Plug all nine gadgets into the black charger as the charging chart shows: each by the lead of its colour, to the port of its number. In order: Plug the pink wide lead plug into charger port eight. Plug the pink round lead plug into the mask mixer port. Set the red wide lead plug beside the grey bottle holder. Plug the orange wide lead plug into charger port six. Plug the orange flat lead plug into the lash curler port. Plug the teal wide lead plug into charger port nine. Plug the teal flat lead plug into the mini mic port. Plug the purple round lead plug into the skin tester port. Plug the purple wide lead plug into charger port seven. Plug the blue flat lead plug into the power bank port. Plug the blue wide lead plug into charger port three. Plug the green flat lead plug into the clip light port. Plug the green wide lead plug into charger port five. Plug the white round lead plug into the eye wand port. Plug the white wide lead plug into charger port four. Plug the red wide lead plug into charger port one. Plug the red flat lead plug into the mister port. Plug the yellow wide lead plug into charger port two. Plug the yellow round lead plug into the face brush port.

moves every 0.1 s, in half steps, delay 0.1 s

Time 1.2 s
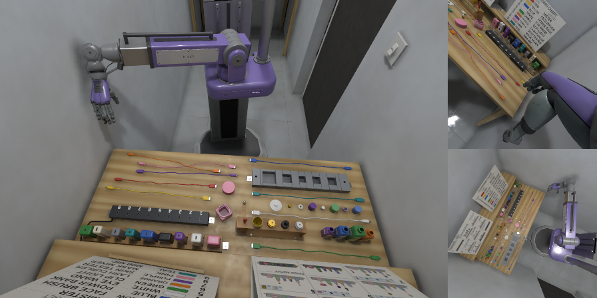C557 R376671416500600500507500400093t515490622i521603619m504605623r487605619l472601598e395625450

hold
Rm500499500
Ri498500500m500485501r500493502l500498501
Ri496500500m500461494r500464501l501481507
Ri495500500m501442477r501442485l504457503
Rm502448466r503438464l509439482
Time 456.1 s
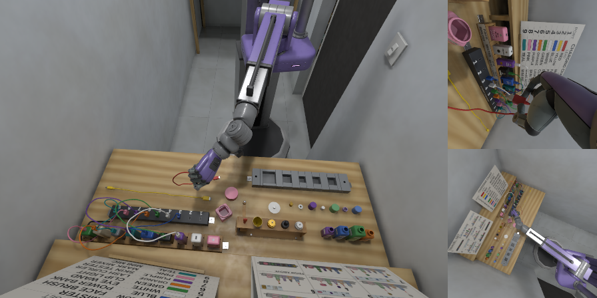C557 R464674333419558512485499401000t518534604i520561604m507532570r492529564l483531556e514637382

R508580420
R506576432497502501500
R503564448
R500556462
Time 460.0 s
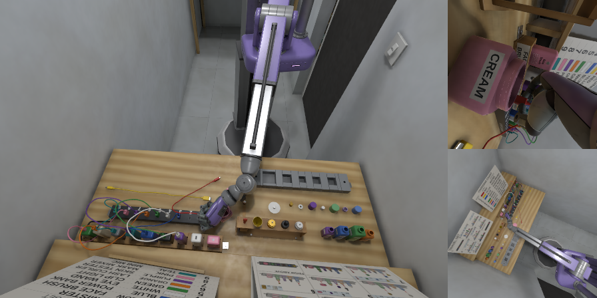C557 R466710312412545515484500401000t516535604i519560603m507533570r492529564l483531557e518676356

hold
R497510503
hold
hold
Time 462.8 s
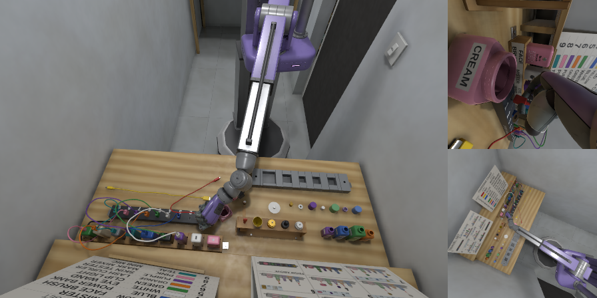C557 R465710313418556512485500401000t518534604i518561605m507533570r492529563l483531556e514672357

R504502501504498512500t503523485i505478484m500500501l501500502
R506504502505498516500i503478484r500500499
R504504501505500516500t504523484
R504506501i505479485m500500499
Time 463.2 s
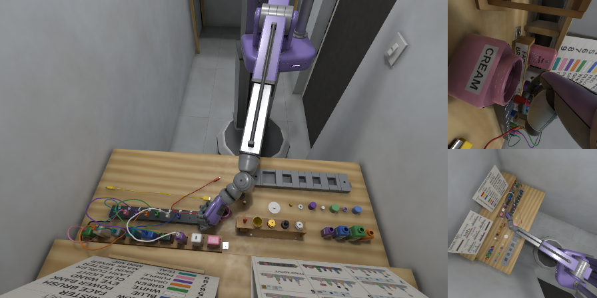C557 R466710312414549513486501401000t517534604i519560604m507533571r492529565l483531557e517674357

R501508503
R499510502499502502500
R497512501
R497512503502502501500
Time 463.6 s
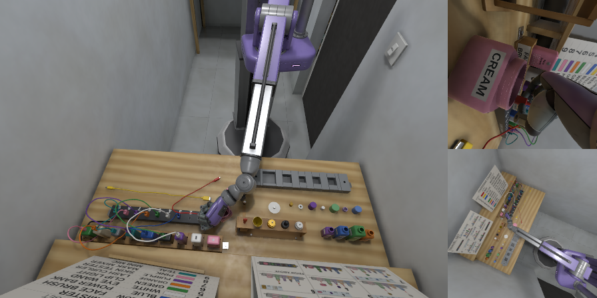C557 R466711312412546514485501401000t517535604i519560604m507533570r492529564l483531557e518676356

hold
hold
R499504502t505521485i504481487l501500500
R499496502t505518488i504483490
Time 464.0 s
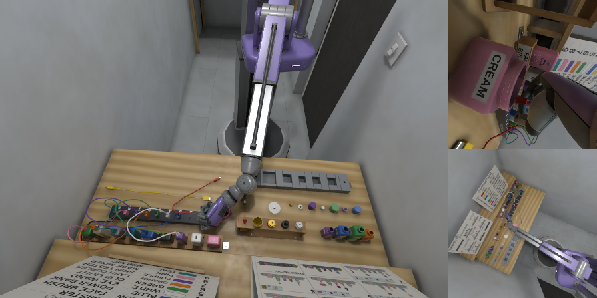C557 R466711312412545515484502401000t516535604i519560604m507533570r492529564l483531557e518676356

R499488502t504516489i503485491
R499482502t503515490i503486492
Rt502511493i502490495m500500499
R499492502t501506496i501495498r500500498l500500499
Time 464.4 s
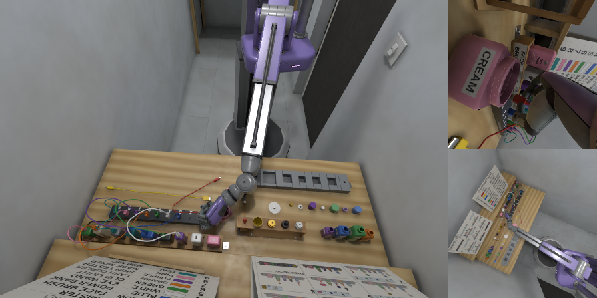C557 R466708312412545515484502401000t519535604i518561604m507533570r492529564l483531556e519674356

Rt500506496l501500500
hold
R499498502501500498500t500505496l501500501
R494498500505498485500
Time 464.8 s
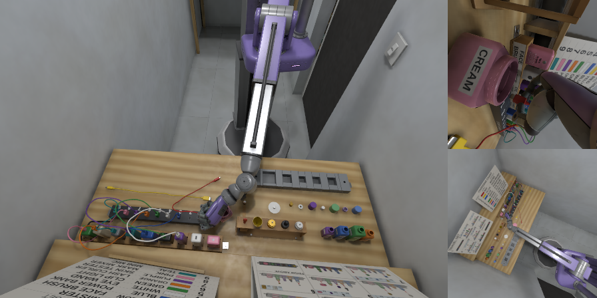C557 R466708312412545515484502401000t519534604i519562605m507532569r492529563l483531556e519674356

R487498500506494475500t500505497
R489500501504494480500t500506497i501493497
R497502501t500507496i501492496
R499504502t500506497i501493497
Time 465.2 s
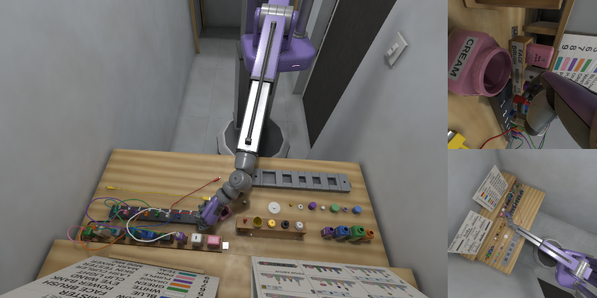C557 R465709312418555515488508401000t519534604i519562605m507532569r493529563l483531556e514669356

R501504503t500505497i501494497
R499506502
R499506502m500500501
R499504502
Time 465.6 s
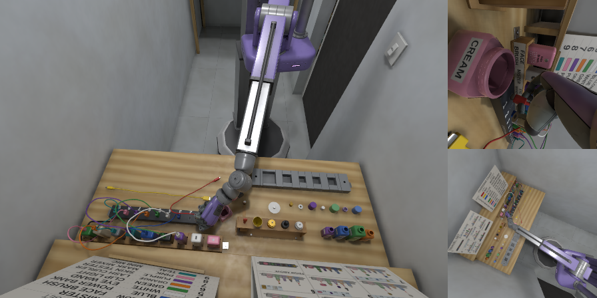C557 R465710312418556514488508401000t519534604i519561605m507532569r493529563l483531556e513670356

Rt500506497i501493497
Rt500507496i501492496
Rt501508495i502491495
Rt502512494i503488493r499500500l500500502
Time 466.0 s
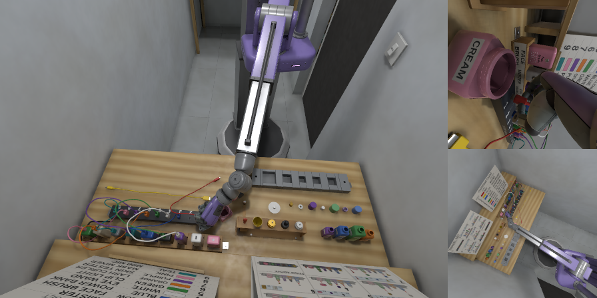C557 R465711312418556514488508401000t518534604i518561605m507532570r493529563l483531556e513670356

R503502503498502506500t502518489i504482488m500500502r499501500l500500503
R505502504496504511500t503523485i504478484m500500501l501500502
R507502504495502515500i503478484l501500501
R507502504495502515500t504523484m500500499r500500498
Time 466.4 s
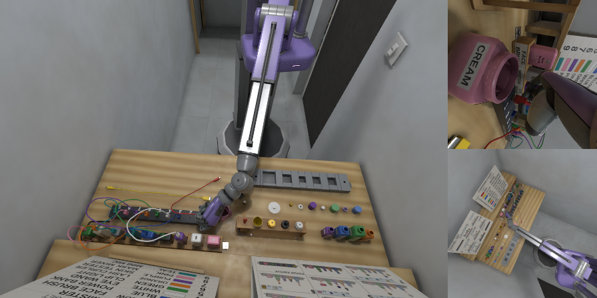C557 R465710312416552515486505401000t517534604i519560604m507532571r492529565l483531557e515672356

R505504504
R501508503499504504500
R499510504
R497512503502502501500
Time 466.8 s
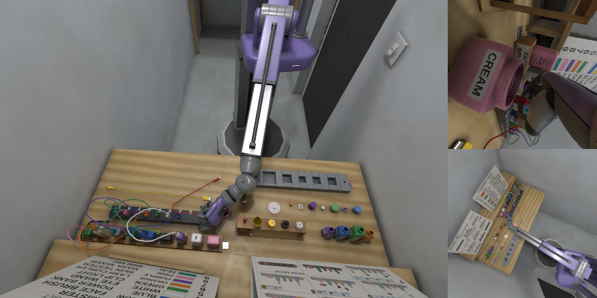C557 R466711312413547515484502401000t517535604i519560604m507532571r492529564l483531557e518675356

hold
hold
hold
R501510504493498502500
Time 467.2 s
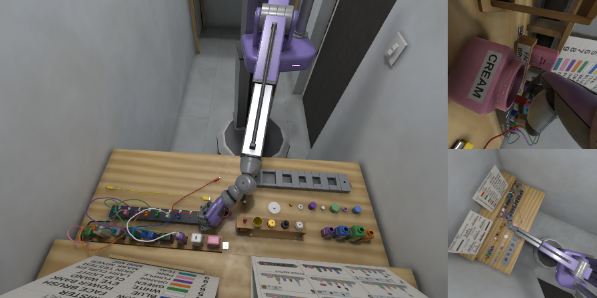C557 R466711312413547516484502401000t516535604i519560604m507532570r492529564l483531557e518675355

R502512507487496502500
hold
R499510504497498501500t504522485i505478483m500500499l501500500
hold
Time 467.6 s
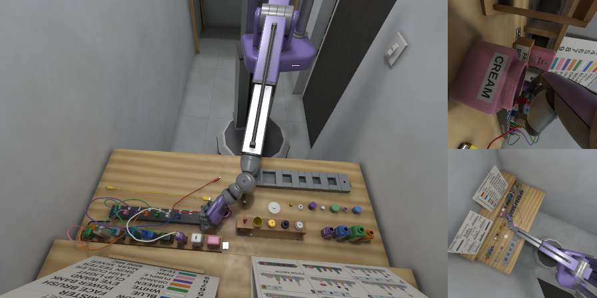C557 R467711313413548511485496401000t517535604i519561604m507532570r492529564l483531557e518677358

hold
R497508503500506500500
R497508503500514500500
hold
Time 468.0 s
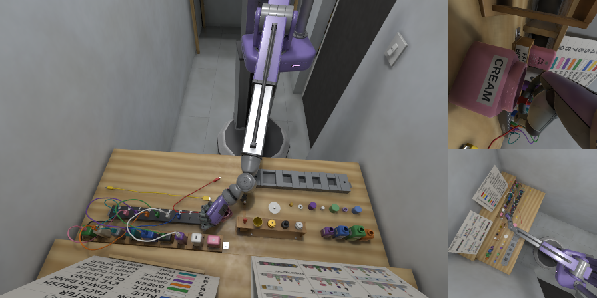C557 R467711313413548513482495402000t516535604i519560604m507532570r492529564l483531556e519677358

R497508503502502501500
R497508503502490501500
R497508503502482501500
R497508503502492501500
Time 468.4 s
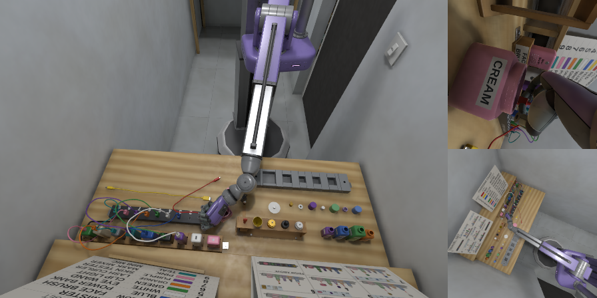C557 R467711313413547513483495402000t516535604i519560604m507532570r492529564l483531556e519677357

R497508503500506500500
hold
hold
R497512503
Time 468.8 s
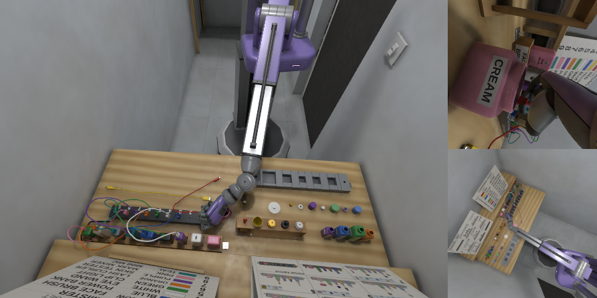C557 R467711313413548512483495402000t516535604i519560604m507532570r492529564l483531556e519677357

R497516503
R497520503
R497520503502500501500
R495520503502506501500
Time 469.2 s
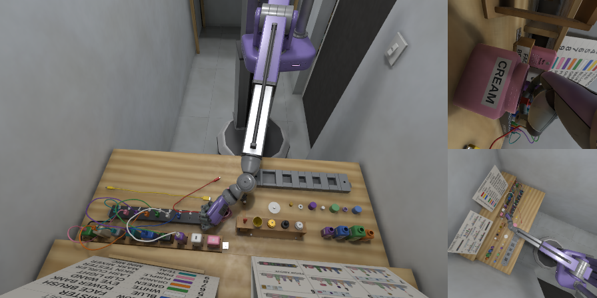C557 R467712313413547512483495402000t514536604i519561604m507532570r492529564l483531556e519678357

R495518503502512501500
R495516503502510501500
hold
R495516503502490501500
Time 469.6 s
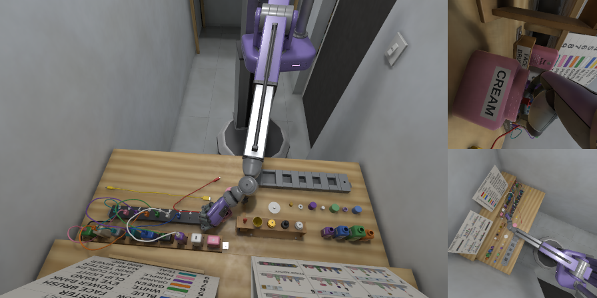C557 R467712313414547517478494403000t514536603i519561604m507532570r492529564l483531556e520679355

R495516503502482501500
R494516504502490501500
R495516503502504501500
R495516503503508499500
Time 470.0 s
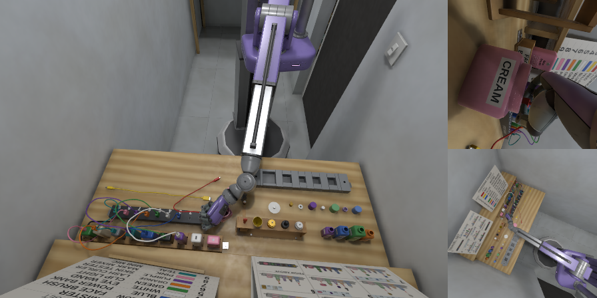C557 R467712313413547511484494401000t514536603i518561604m507532570r492529564l483531556e519679358

hold
hold
hold
R497506501
R502498501501500498500
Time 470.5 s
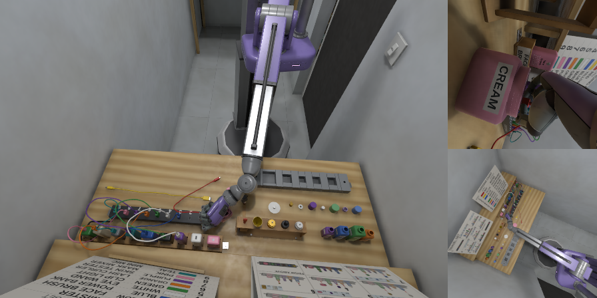C557 R467712313413548514482495402000t514536603i518561604m507532570r492529564l483531556e519678357

R499496502500500494500
R496498501502500488500
R493498502503500484500
R495498503504500482500
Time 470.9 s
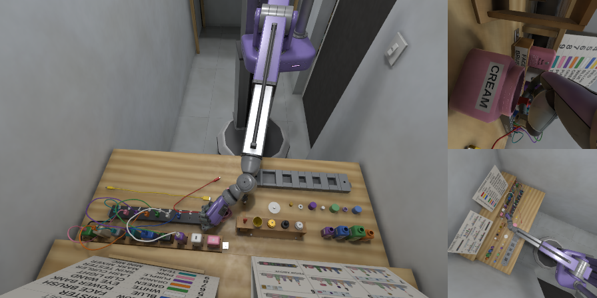C557 R467712313416552514481496402000t515535604i519561604m507532570r492529564l483531556e518676357

R495498503502500482500
R496498501501498484500
R497500501501498490500
R499500502501500496500t505519488i504481487
